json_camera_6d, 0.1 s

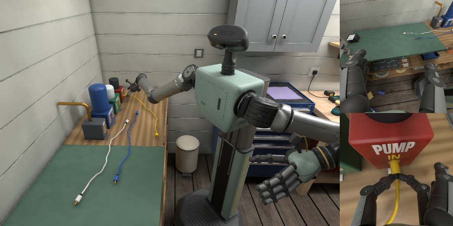R -376 -159 1799, -63 58 52, 11 -59 80, 6, tips 0 -12 144, 23 87 141, 0 12 145, -23 89 140. L 254 176 573, -87 37 33, 19 -37 91, 126, tips 0 76 145, 23 -74 147, 0 -74 147, -23 -74 147. Base. Camera 840, 1 -86 -51
{"right": {"position": [-0.376, -0.159, 1.799], "rotation": [-0.769, -0.559, -0.310, 0.110, -0.593, 0.798], "gripper": 0.006, "thumb": [0.000, -0.012, 0.144], "index": [0.023, 0.087, 0.141], "middle": [0.000, 0.012, 0.145], "ring": [-0.023, 0.089, 0.140]}, "left": {"position": [0.254, 0.176, 0.573], "rotation": [-0.459, -0.851, -0.254, 0.190, -0.374, 0.908], "gripper": 0.126, "thumb": [0.000, 0.076, 0.145], "index": [0.023, -0.074, 0.147], "middle": [0.000, -0.074, 0.147], "ring": [-0.023, -0.074, 0.147]}, "base": [0.000, 0.000, 0.000]}

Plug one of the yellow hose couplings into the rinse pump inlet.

{"right": {"position": [-0.390, -0.160, 1.800], "rotation": [-0.768, -0.558, -0.314, 0.107, -0.596, 0.796], "gripper": 0.000, "thumb": [0.000, 0.001, 0.138], "index": [0.023, 0.081, 0.144], "middle": [0.000, -0.008, 0.136], "ring": [-0.023, 0.085, 0.142]}, "left": {"position": [0.251, 0.176, 0.574], "rotation": [-0.463, -0.850, -0.253, 0.191, -0.374, 0.908], "gripper": 0.126, "thumb": [0.000, 0.076, 0.145], "index": [0.023, -0.074, 0.147], "middle": [0.000, -0.074, 0.147], "ring": [-0.023, -0.074, 0.147]}, "base": [0.000, 0.000, 0.000]}
